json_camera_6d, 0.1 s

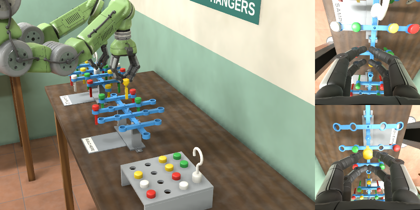R -123 -103 1511, 1 91 40, -92 16 -36, 19, tips 18 -17 146, 18 19 147, -18 6 142, -18 -6 142. L -263 -175 1776, 0 91 41, 92 -16 36, 3, tips 18 9 147, 18 -9 147, -18 -10 147, -18 10 147. Base. Camera 1584, 0 -91 -41
{"right": {"position": [-0.123, -0.103, 1.511], "rotation": [0.391, 0.370, -0.843, -0.920, 0.164, -0.355], "gripper": 0.019, "thumb": [0.018, -0.017, 0.146], "index": [0.018, 0.019, 0.147], "middle": [-0.018, 0.006, 0.142], "ring": [-0.018, -0.006, 0.142]}, "left": {"position": [-0.263, -0.175, 1.776], "rotation": [-0.389, -0.382, 0.838, 0.921, -0.159, 0.355], "gripper": 0.003, "thumb": [0.018, 0.009, 0.147], "index": [0.018, -0.009, 0.147], "middle": [-0.018, -0.010, 0.147], "ring": [-0.018, 0.010, 0.147]}, "base": [0.000, 0.000, 0.000]}

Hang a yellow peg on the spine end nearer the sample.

{"right": {"position": [-0.152, -0.130, 1.571], "rotation": [0.391, 0.378, -0.839, -0.920, 0.167, -0.354], "gripper": 0.004, "thumb": [0.018, -0.002, 0.140], "index": [0.018, -0.003, 0.138], "middle": [-0.018, -0.003, 0.139], "ring": [-0.018, 0.002, 0.138]}, "left": {"position": [-0.263, -0.175, 1.776], "rotation": [-0.389, -0.381, 0.838, 0.921, -0.159, 0.355], "gripper": 0.003, "thumb": [0.018, 0.009, 0.147], "index": [0.018, -0.009, 0.147], "middle": [-0.018, -0.009, 0.147], "ring": [-0.018, 0.010, 0.147]}, "base": [0.000, 0.000, 0.000]}
